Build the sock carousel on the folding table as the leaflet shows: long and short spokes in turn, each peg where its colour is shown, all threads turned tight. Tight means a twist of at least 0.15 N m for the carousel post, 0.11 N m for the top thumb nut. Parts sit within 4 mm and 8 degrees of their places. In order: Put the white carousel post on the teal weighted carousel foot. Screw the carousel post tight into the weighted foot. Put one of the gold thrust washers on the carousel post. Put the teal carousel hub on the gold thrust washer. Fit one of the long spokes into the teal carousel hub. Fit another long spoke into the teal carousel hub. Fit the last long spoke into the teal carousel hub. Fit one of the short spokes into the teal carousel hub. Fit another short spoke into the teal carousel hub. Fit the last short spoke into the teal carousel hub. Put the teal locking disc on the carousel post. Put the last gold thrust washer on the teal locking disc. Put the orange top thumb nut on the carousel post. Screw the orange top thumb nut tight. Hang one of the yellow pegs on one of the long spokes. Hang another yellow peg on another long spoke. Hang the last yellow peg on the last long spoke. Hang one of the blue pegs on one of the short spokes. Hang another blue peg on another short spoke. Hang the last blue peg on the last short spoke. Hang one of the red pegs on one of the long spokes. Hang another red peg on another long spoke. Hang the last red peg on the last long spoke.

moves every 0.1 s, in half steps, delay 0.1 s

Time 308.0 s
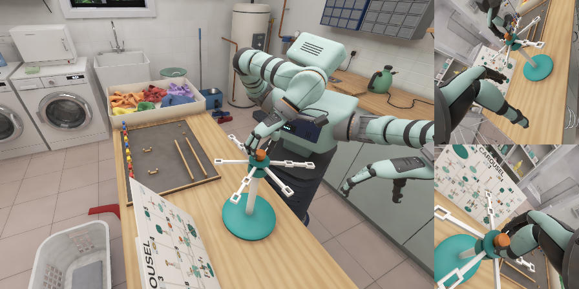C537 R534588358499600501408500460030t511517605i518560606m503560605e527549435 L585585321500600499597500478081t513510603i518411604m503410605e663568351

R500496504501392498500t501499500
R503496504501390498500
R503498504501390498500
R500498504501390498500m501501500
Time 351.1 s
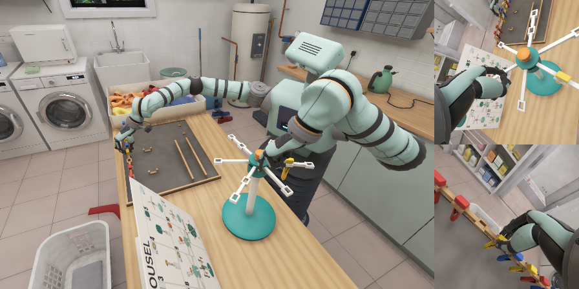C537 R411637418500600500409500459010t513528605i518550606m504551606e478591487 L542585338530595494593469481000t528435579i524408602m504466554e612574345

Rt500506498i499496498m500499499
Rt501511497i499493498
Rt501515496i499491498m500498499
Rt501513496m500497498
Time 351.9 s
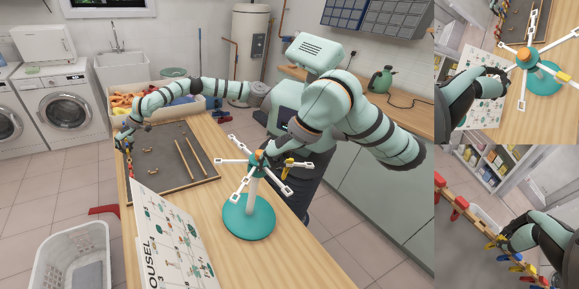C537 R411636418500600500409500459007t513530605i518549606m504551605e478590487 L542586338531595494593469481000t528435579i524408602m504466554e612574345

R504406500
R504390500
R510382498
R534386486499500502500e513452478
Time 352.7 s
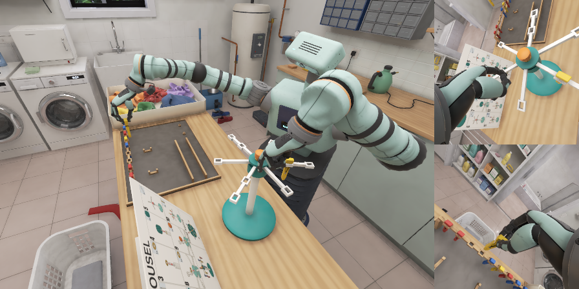C537 R424595412496600498409496458007t513530605i518549606m504551605e482574485 L542586338531595494593469481000t528435579i524408602m504466554e612573345

R613450445496498509500
R613450445496496509500
R615450446496496509500e519462467
R615450446496498509500
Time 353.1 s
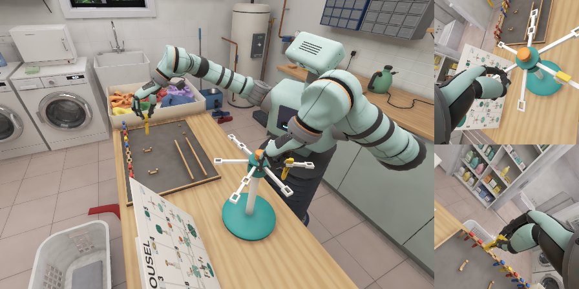C537 R447584400488599494411487457007t513530605i518549606m504551605e485568484 L542586338531595494593469481000t528435579i524408602m504466554e612573345

R614450447496498509500
R616456451496496509500
R621464456496496509500
R624472462496498507500
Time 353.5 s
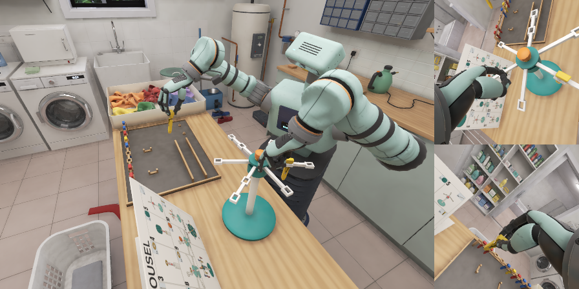C537 R476573388480597490413477456007t513530605i518549606m504551605e493556473 L542585338530595494593469481000t528435579i524408602m504466554e612574345

R629480471496498507500
R630490478496498507500
R630496482496498507500
R629500484496498507500
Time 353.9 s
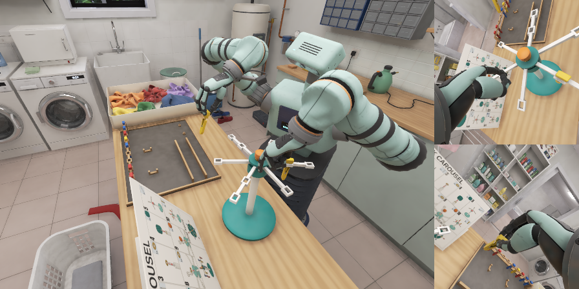C537 R504570382474596487415471456007t513530605i518549606m504551605e504545464 L542586338530595494593469481000t528435579i524408602m504466554e612574345

R623504486497496505500
R591518492498498504500
R551532497
R521524499
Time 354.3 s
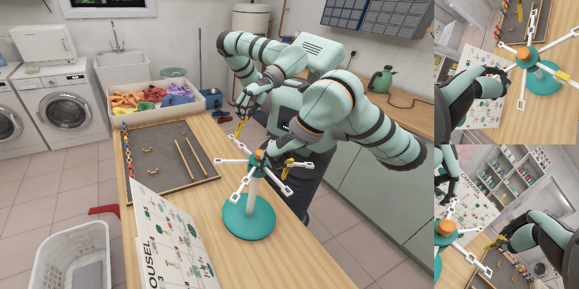C537 R527574379469594484417466455007t512530605i518549606m504551605e516539458 L543585338530595494593469481000t528435579i524408602m504466554e612574345

R504506502498498499500
R500498504
hold
hold
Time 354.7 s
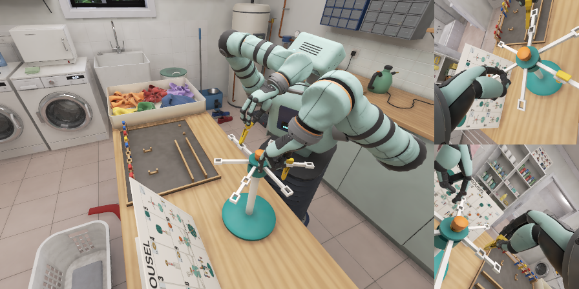C537 R528576379470594483418466455007t512530605i518549606m504551605e516539457 L542586338530595494593469481000t528435579i524408602m504466554e612574345

R504504506496504500500
R504512511491506500500
R507510513493504501500
R511506510t503512496i499491496
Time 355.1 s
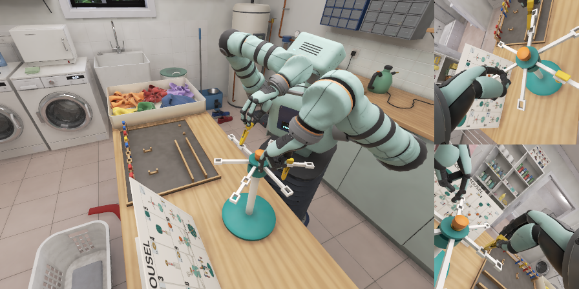C537 R528578380470593481417464458007t512530605i518549606m504551605e516539458 L543586338530595494593469481000t528435579i524408602m504466554e612574345

R506502505502502492500
R497498501508500484500
R487498496513500475500
R479502492515500470500
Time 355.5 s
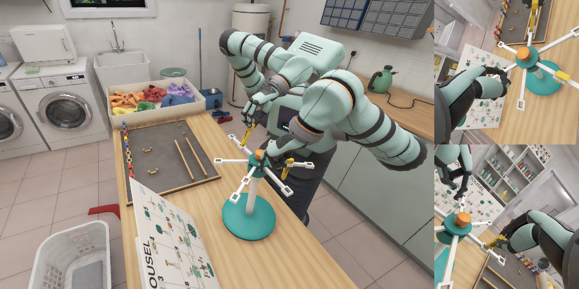C537 R529579380477596484414472458007t513529605i518549605m504550605e514540458 L543585338530595494593469481000t528435579i524408602m504466554e612574345

R478508491515500470500
R479516492513500473500
R488526496508500484500
R497534501503500495500e479524487
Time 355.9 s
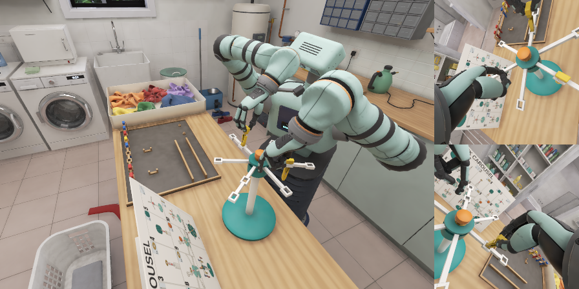C537 R525582378498600496410496456007t513529605i518549605m504550605e510544456 L542586338530595494593469481000t528435579i524408602m504466554e612574345

R501538503
R501540503
R501532503t501512496i499491497m500497499
R499520502
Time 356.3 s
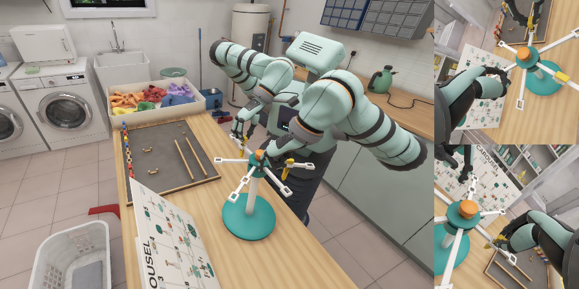C537 R525590378499600496410497456007t514529605i518549605m504550605e507547455 L543586338530595494593469481000t528435579i524408602m504466554e612573345

R501508503
R501500503
hold
hold
hold
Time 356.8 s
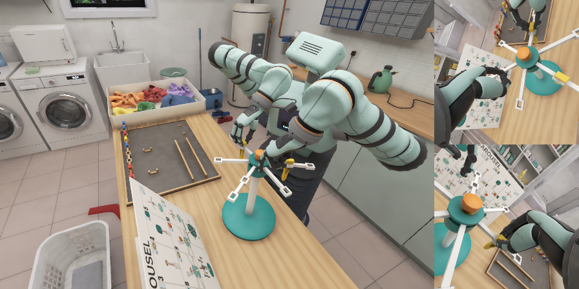C537 R525593378499600496410497456007t513530605i517549605m504550605e506548454 L543585338530595494593469481000t528435579i524408602m504466554e612573345

hold
R501498503
R498500504
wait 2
R500496504t500511497i500492497 L529496514
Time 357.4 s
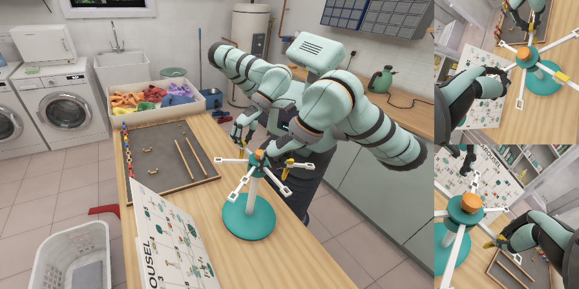C537 R524594378499600496410497456007t513530605i517549605m504550605e506549454 L543586338530595494593469481000t528435579i524408602m504466554e612573345

R500492504t500505499i500496499m500499500 L558496527e554510473
R501466503t500499500i500501500m500501500 L577496548e570512472
R493442505 L580500567
R458446517t500499500i500502500m500502500 L562508587
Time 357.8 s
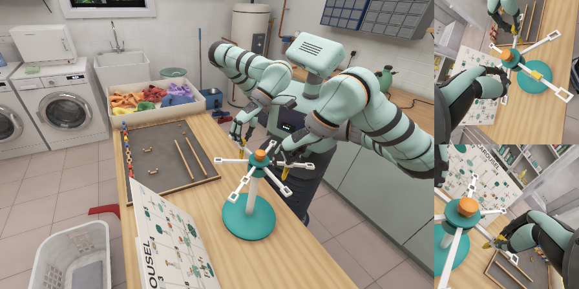C537 R523587378499600496410497456010t513528605i517551606m504551605e507547456 L557586347530595493594470482000t528435579i524408602m504466554e627575340

R415464527501502498500t500498500i500502500m500503500 L535522591
R388486531t500496500i500504500m500504500 L511536559
R380500534t500491500i500509500m500509500 L502544519
R385510538502502501500t500486500i500513500m500513500 L504530491
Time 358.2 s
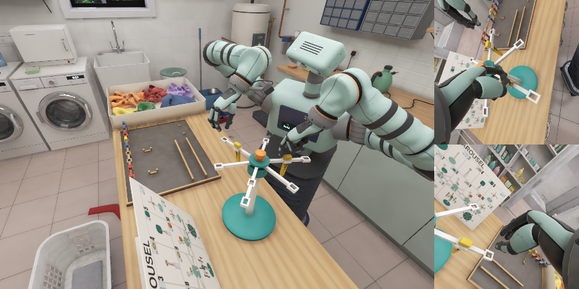C537 R501584384500600497410499457019t513524605i517555606m503556605e498552466 L561594360530595493593469482000t528435579i524408602m504466554e632577338

R393514545i500512500 L509508478
R401520551e456550552 L510498471
R402526558502500501500 L506496465
R401532562 L497496458
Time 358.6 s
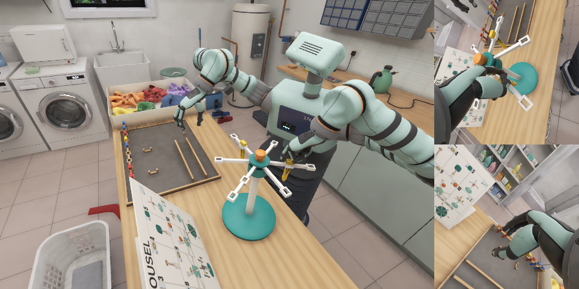C537 R480588393500600498410499457041t513513605i517566606m503566605e490559475 L563595354530595494593469481000t528435579i524407601m504466554e634579338

R404536562502502501500 L488498453i500501501
R406538562 L480498456
R406538562 L471498459e462510504
R408538563 L464498464e454510506
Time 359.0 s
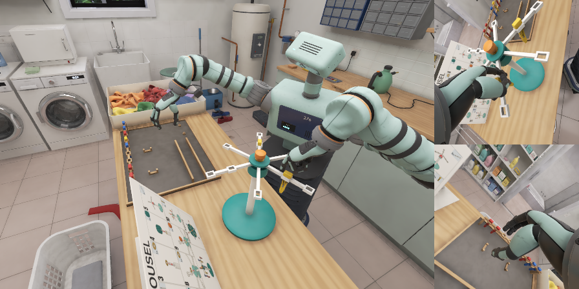C537 R458596406500600499409499458042t513512605i517567606m503567605e484568488 L559595344531595495593469481000t528435579i524407602m504466554e632580338

R408536563500502500500 L458498472e448508510
R406536562 L455496482
R406536562 L454496490
R408536563 L455498500
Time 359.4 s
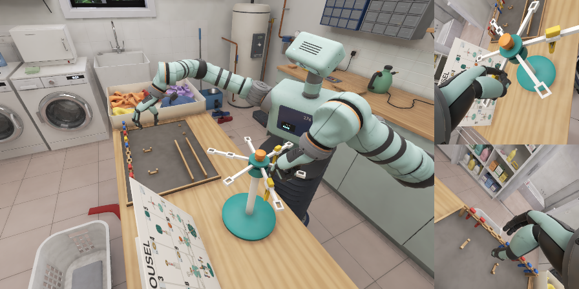C537 R436606419501600499409500459042t513512605i517567606m503567605e483575498 L549595338531595495593469481000t528435579i524408602m504466554e621581339

R408536563502502501500 L459498506
R409536562 L466496510
R411540561 L474494512
R418550555 L495484506
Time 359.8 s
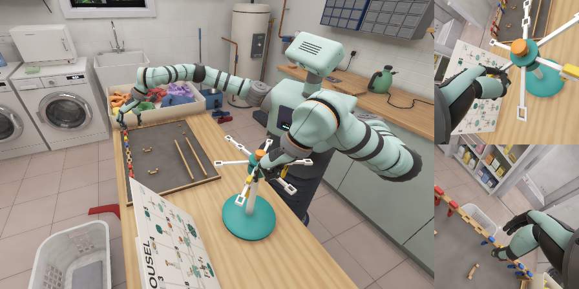C537 R414615433501600500409501459042t513512605i517567606m503567605e481581501 L540595339531595494593469481000t528435579i524408602m504466554e612581343

R432560546 L515472496
R459558529e489524481 L521458493
R484548510 L521450495
R497524501 L514466498
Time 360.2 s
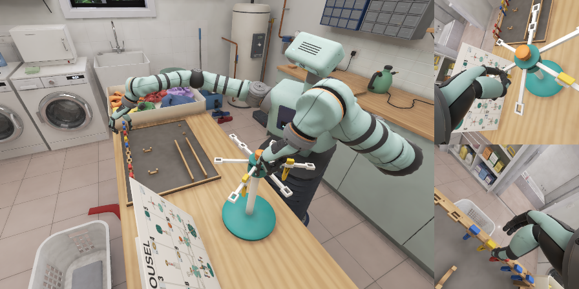C537 R401628441501600500409501459042t513512605i517567606m503567605e480587498 L541588338530595494593469481000t528435579i524408602m504466554e611577344

R503506499 L506486501
R504498500
hold
hold
hold
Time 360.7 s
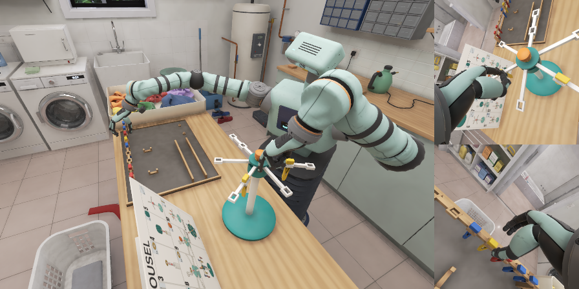C537 R401630441500600500409500459042t513512605i517567606m503567605e479588498 L542585338530595494593469481000t528435579i524408602m504466554e611574345

R505494498
R508494497
hold
hold
R504512500t500505500i500499500m500499500
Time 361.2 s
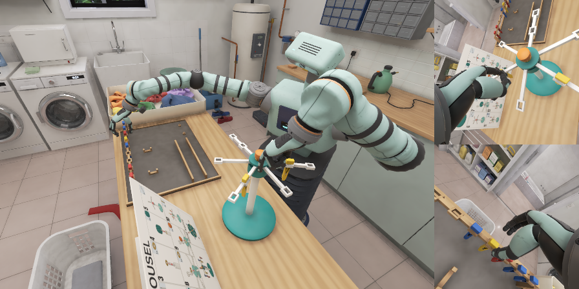C537 R401630441500600500409500459042t513512605i517567606m503567605e479588498 L542585338530595494593469481000t528435579i524408602m504466554e611574345

R504528500502500501500t500509500i500495500m500495500
R504528500
R504520500t500507500i500494500m500495500
R504510500t500506500i500494500m500495500
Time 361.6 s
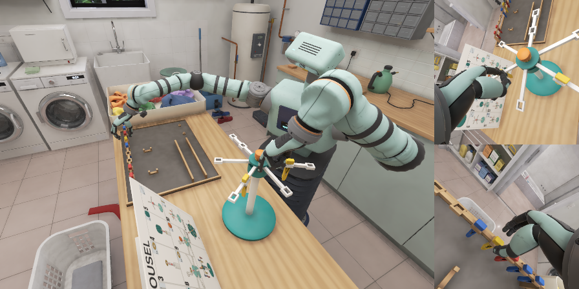C537 R401635441500600501409500459031t513519605i517563606m503563605e479589499 L542585338530595494593469481000t528435579i524408602m504466554e611574345

R504502500t500505500i500494500m500495500
Rt500506500i500494500m500495500
Rt500506500i500494500m500495500
Rt500506500i500494500m500495500
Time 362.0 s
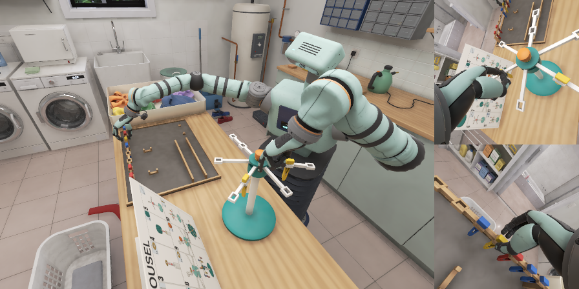C537 R401637441500600500409500459019t513526605i517556606m504557605e479590499 L542585338530595494593469481000t528435579i524408602m504466554e611574345

R503496499500502500500t500506500i500493500m500494500
Rt500501499i500493499m500494499
Rt500501499i500498499m500494500
Rt500507498i500497499m500499500
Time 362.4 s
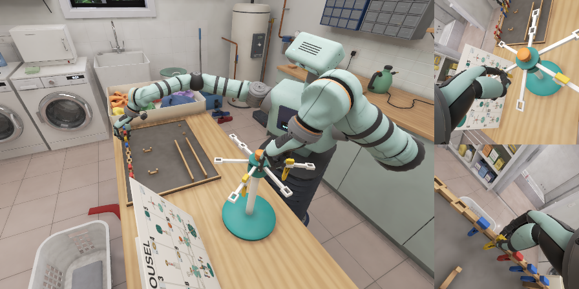C537 R401637441500600500408500460009t513529606i517550606m504551606e479590498 L542585338530595494593469481000t528435579i524408602m504466554e611574345

Rt501513497i500495499
Rt501516496i500492498m500499499
Rt501516495i500490497m500496498
hold
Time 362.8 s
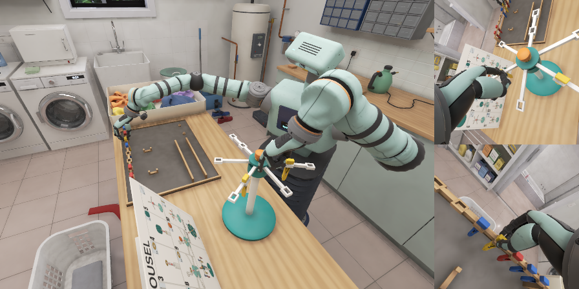C537 R401637441500600500408500460007t513531605i518550606m503551606e479590498 L542585338530595494593469481000t528435579i524408602m504466554e611574345

Rt501514495i499490496
hold
hold
hold
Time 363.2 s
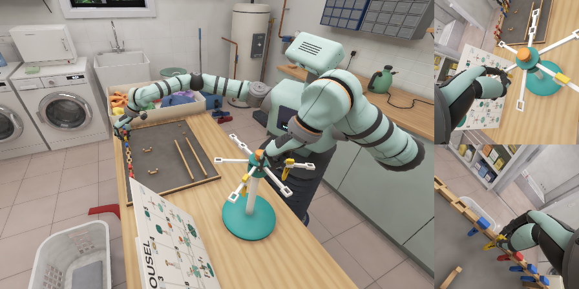C537 R401637441500600500408501460007t513530605i518550606m503551606e479590498 L542585338530595494593469481000t528435579i524408602m504466554e611574345

R502498501
hold
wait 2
R504478502
R504454502
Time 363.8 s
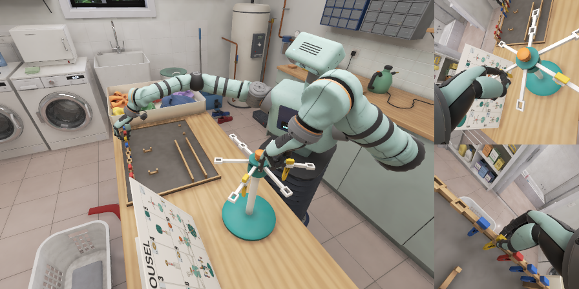C537 R401637441500600501408501460007t512530605i518549606m503550605e479590498 L542585338530595494593469481000t528435579i524408602m504466554e611574345

R504430500
R504410500
R504394500
R508390497499500502500
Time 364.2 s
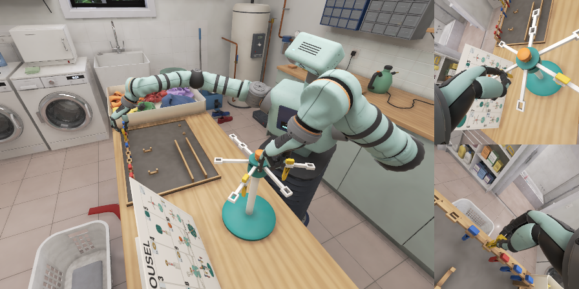C537 R401624441500600500408500460007t512530605i518549606m503551606e480586497 L542585338531595494593469482000t528435579i524408602m504466554e611574345

R528392485
R551400470500500504500e512460495
R574422455499498506500e514464512
R594444442496498507500
